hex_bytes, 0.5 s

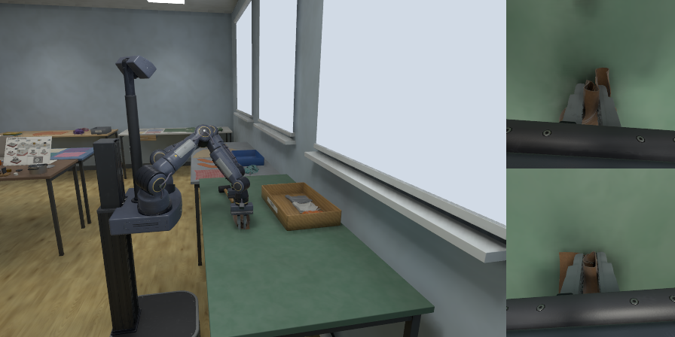R -57 673 1435, 0 100 0, -99 0 -14, 16. L -91 673 1675, 0 100 0, 99 0 15, 15. Base. Camera 688, 0 25 97, 100 0 0

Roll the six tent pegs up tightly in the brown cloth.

7FA7FF7F7800800800E767F68007FA8037F97FFE64800800800
